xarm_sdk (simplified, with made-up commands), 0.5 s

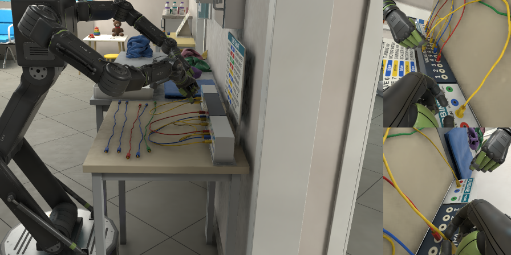R 585 14 89, 55 -1 -84, 0 100 -1, 0, tips 17 36 107, 19 54 108, 7 44 67, -10 42 60, -21 41 54. L 582 280 95, 58 -1 -81, 2 100 0, 6, tips 17 -32 106, 18 -62 108, 6 -44 74, -10 -40 66, -21 -39 60. Base. Camera 467 -1667 597, 6 94 -34, 100 -5 3
right.set_servo_cartesian([585.2, 13.5, 89.0, -179.4, 33.3, -179.9])
right.set_gripper_position(0)
right.move_thumb(17.3, 36.0, 106.8)
right.move_index(18.7, 54.4, 108.4)
right.move_middle(6.6, 44.3, 67.0)
right.move_ring(-9.6, 41.6, 59.6)
right.move_little(-21.1, 40.8, 53.9)
left.set_servo_cartesian([582.1, 279.9, 94.9, 179.9, 35.7, 179.0])
left.set_gripper_position(55)
left.move_thumb(17.3, -31.7, 106.3)
left.move_index(18.0, -62.2, 107.7)
left.move_middle(6.0, -43.7, 74.2)
left.move_ring(-9.8, -40.5, 65.7)
left.move_little(-21.4, -39.3, 59.8)
base.move(0.0, 0.0, 0.0)

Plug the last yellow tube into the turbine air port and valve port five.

right.set_servo_cartesian([590.7, 14.1, 37.8, -179.5, 29.4, -178.5])
right.move_thumb(18.0, 39.4, 105.1)
right.move_index(19.2, 50.9, 106.4)
right.move_middle(6.6, 44.4, 67.3)
right.move_ring(-9.7, 41.5, 59.0)
right.move_little(-21.2, 40.6, 53.8)
left.set_servo_cartesian([582.4, 279.8, 94.6, 179.9, 35.6, 179.0])
left.set_gripper_position(53)
left.move_thumb(17.4, -31.7, 105.8)
left.move_index(17.6, -61.6, 107.6)
left.move_middle(6.0, -43.9, 74.4)
left.move_ring(-9.9, -40.5, 65.8)
left.move_little(-21.2, -39.3, 59.9)
base.move(0.1, 0.0, 0.0)
